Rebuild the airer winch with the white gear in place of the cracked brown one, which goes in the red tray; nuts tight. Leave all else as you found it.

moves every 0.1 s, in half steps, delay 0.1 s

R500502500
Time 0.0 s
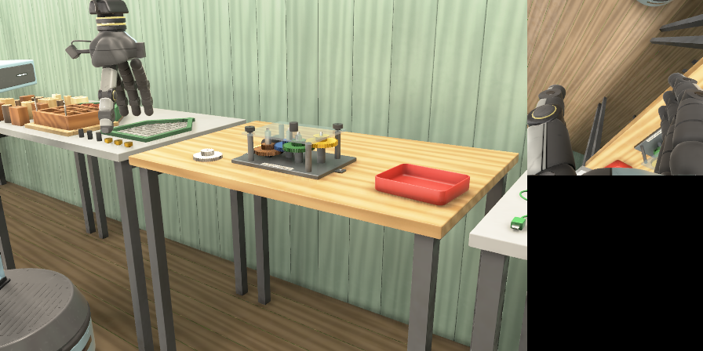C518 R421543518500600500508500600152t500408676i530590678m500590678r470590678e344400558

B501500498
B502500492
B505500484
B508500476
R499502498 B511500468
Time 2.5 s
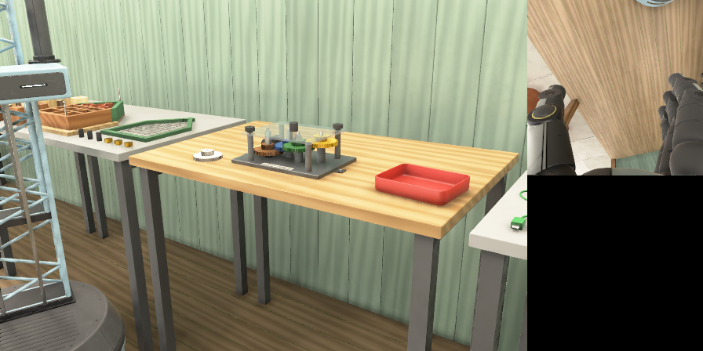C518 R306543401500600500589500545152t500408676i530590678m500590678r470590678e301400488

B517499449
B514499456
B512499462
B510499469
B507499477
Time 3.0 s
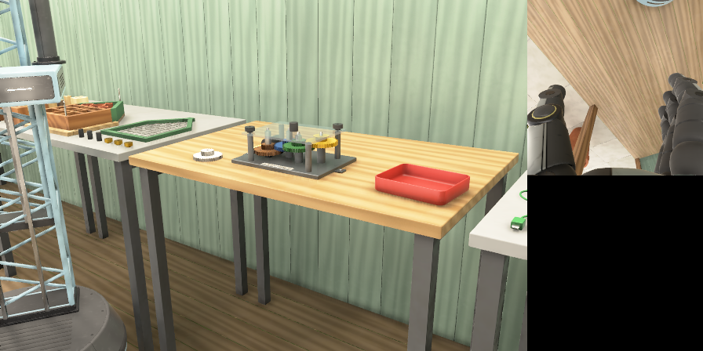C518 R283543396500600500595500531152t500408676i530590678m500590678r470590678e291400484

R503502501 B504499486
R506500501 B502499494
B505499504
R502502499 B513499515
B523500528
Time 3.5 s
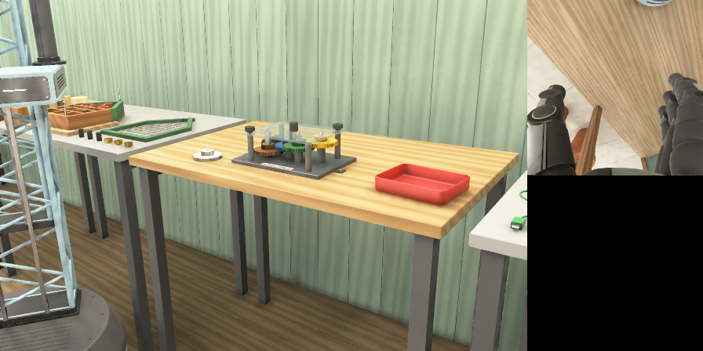C518 R280543393500600500596500529152t500408676i530590678m500590678r470590678e290400480

R502504496 B532501541
R506504498 B540501553
R504502500 B548502561
B555503569
R504502500 B561504576
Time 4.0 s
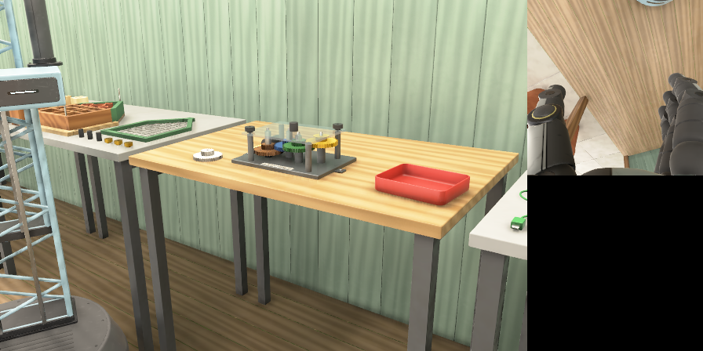C518 R319543371500600500589500545152t500408676i530590678m500590678r470590678e313400459

R504502500 B565505580
R503502501 B567506583
B568506583
B568506580
B566506577
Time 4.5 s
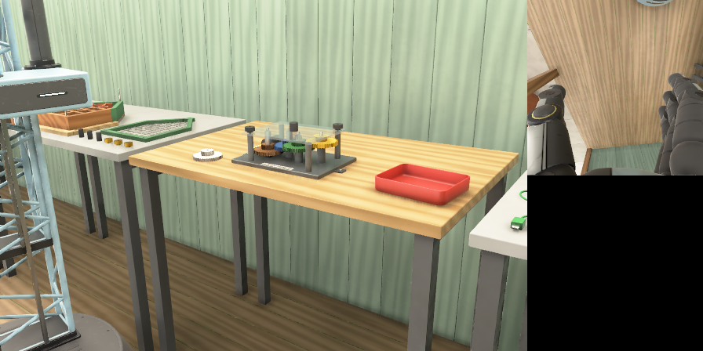C518 R382543353500600500575500566152t500408676i530590678m500590678r470590678e349400439

B562505573
B558505566
B552504558
B544503550
R497502499 B535503539
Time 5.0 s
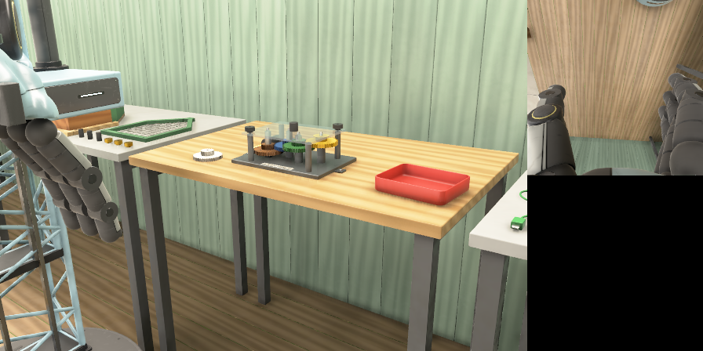C518 R449543351500600500555500583152t500408676i530590678m500590678r470590678e400400425

B527502529
R497500499 B517502517
R494502499 B508501507
R493500500 B501501508
B499501516
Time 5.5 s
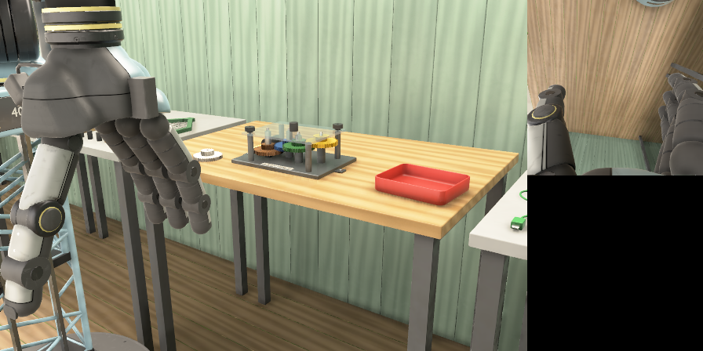C518 R464543353500600500550500586152t500408676i530590678m500590678r470590678e411400423

R504502502 B500501530
B501501541
R504502502 B500501551
B500501558
B500501566
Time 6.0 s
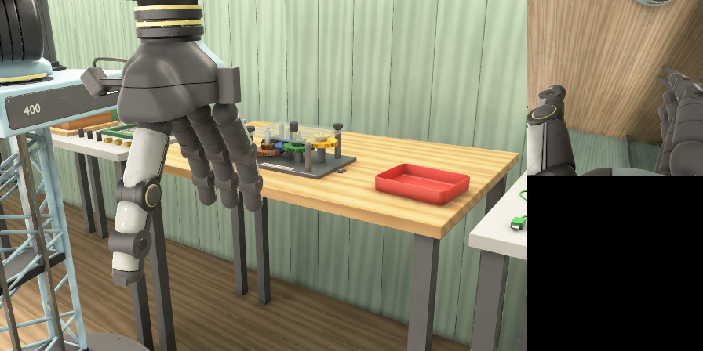C518 R485543370500600500537500593152t500408676i530590678m500590678r470590678e422400431

B500501572
R501502502 B500502576
B500502579
R501502502 B500502579
B500502577
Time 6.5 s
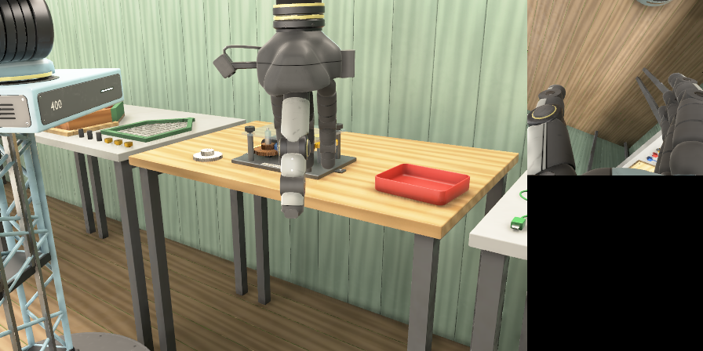C518 R514543403500600500514500599152t500408676i530590678m500590678r470590678e436400446

B500502573
B499502568
B499502562
B499502555
B500502545
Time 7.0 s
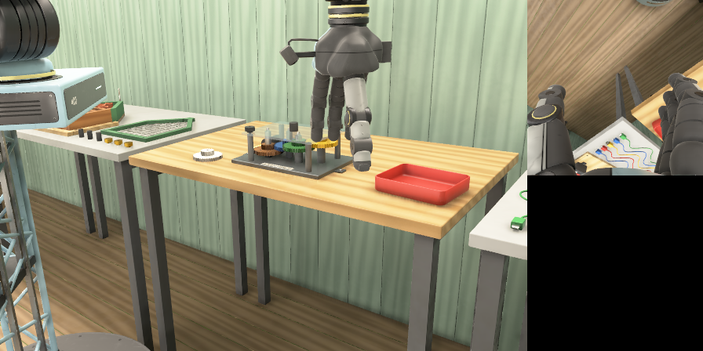C518 R534543446500600500487500599152t500408676i530590678m500590678r470590678e450400470

R501502497 B500502533
R500502496 B499502521
hold
R498502497
R499502498
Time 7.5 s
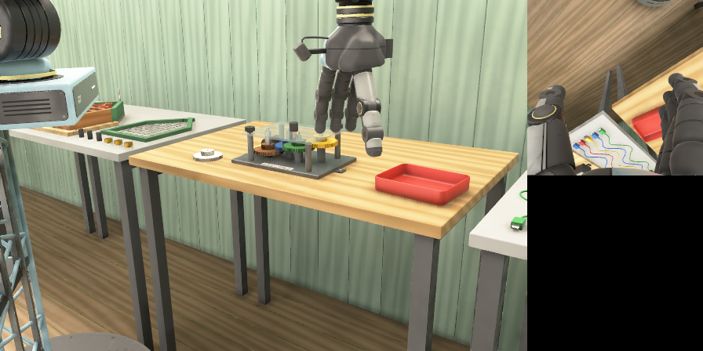C518 R537543457500600500481500598152t500408676i530590678m500590678r470590678e451400476

hold
hold
R492502517500506500500t500501500i500499500m500499500r500499500 B500500500
R486502537500514500500t500505500i500495500m500495500r500495500
R476500563500524500500t500508500i500492500m500492500r500492500
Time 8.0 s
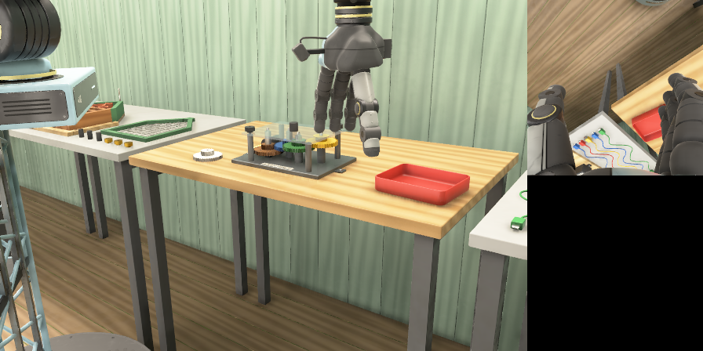C518 R536543461500600500485500599152t500409676i530588678m500588678r470588678e451399478

R468498575500532500500t500510500i500490500m500490500r500490500
R461498587500536500500t500510499i500490499m500490499r500490499
R462498593500536500500t500509499i500490499m500490499r500490499
R461500594501536502500t500507500i500490500m500490500r500490500
R462500593501538502500t500506500i500490500m500490500r500490500
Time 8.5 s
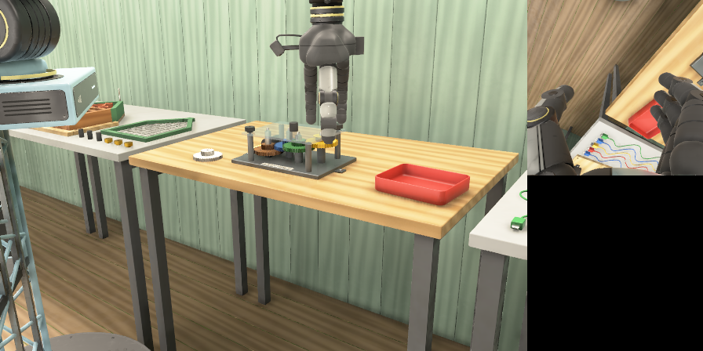C518 R527542483501600500516500599126t500423676i530572678m500572678r470572678e446393491

R461500594501538502500t500506500i500489500m500489500r500489500
R462498593500536500500t500507500i500488500m500488500r500488500
R461500594500536500500t500508499i500488500m500488500r500488500
R460500593501536502500t500509499i500488500m500488500r500488500
R462500593501538502500t500509500i500489500m500489500r500489500
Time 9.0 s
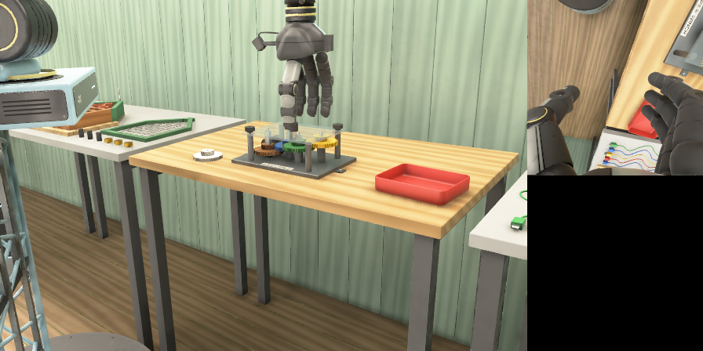C518 R517542507500600500547500588098t500433676i530555678m500555678r470555678e440388505

R462500593500538500500t500509500i500489500m500489500r500489500
R461500594500536500500t500510500i500488500m500488500r500488500
R461500594501536502500t500511500i500488500m500488500r500488500
R462500593501538502500t500511500i500488500m500488500r500488500
R462500593500538500500t500510500i500490500m500490500r500490500
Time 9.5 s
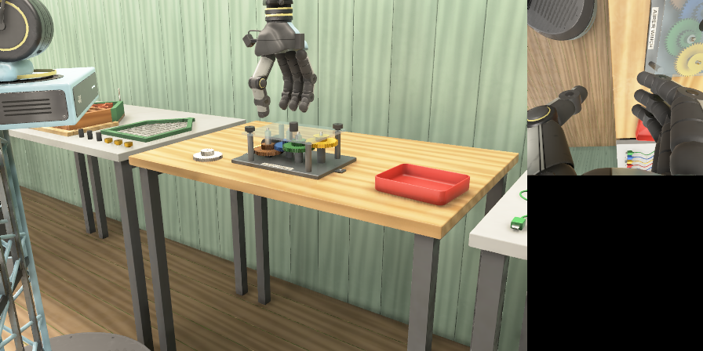C518 R508541528500600500571500570071t500445676i530540678m500540678r470540678e435386516

R461500594500536500500t500511500i500495500m500495500r500495500
R460500593500536500500t500512500i500496500m500496500r500496500
R463500590500538500500t500512500
R462500593500538500500t500508500i500499500m500499500r500499500
R462500593501538502500t500507498i500495499m500495499r500495499
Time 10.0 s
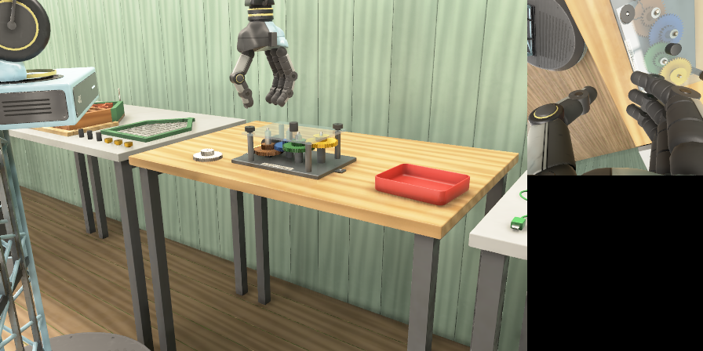C518 R499541552500600499590500543048t500460676i530531678m500531678r470531678e428385528

R464500592503536501500t500501500i500499500m500499500r500499500
R468504583502532499500t500503500
R470512572500528500500t500507499i500498500m500498500r500498500e479504542
R476532556500522500500t500516496i500493498m500493498r500493498
R484548541501516502500t500501500i500501500m500501500r500501500
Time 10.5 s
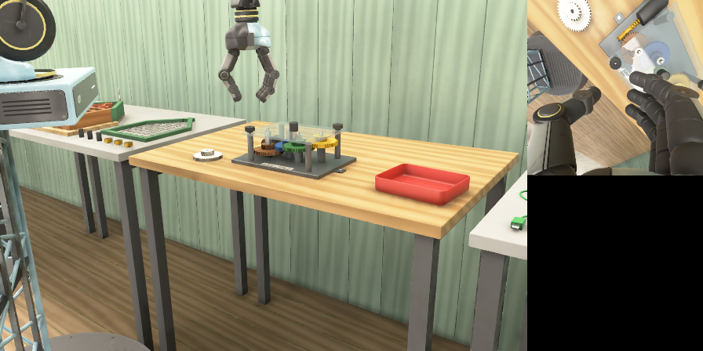C518 R490543575500600499599500513035t500470675i530528677m500528677r470528677e423387542

R491550520501510502500
R495542508i500505501m500505501r500505501
R498524501502500499500
hold
hold
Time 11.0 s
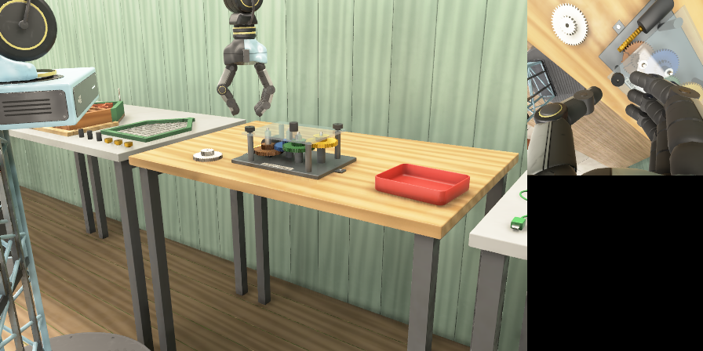C518 R488551578500600500600500509040t500467675i530530678m500530678r470530678e428390546

R499502498
R500506500t500501500i500499500m500499500r500499500
R500518504
R501534509t500508498i500496499m500496499r500496499
R501546509t500502500i500499500m500499500r500499500
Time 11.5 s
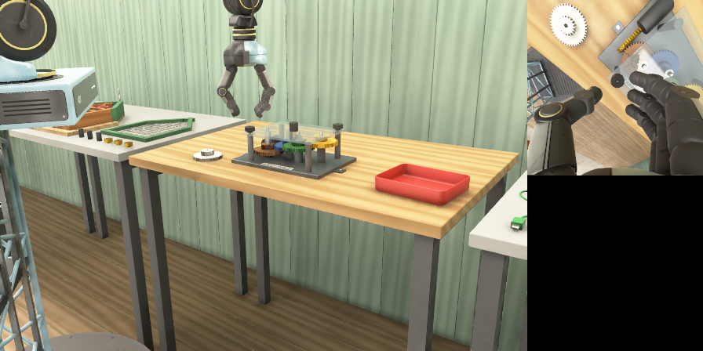C518 R488554578500600500600500509038t500468675i530529678m500529678r470529678e430392548

R500548507t500505499i500498500m500498500r500498500
R499538503t500510497i500494499m500494499r500494499
R500528500t500500501i500500501m500500501r500500501
Rt500496502
R499508498i500503501m500503501
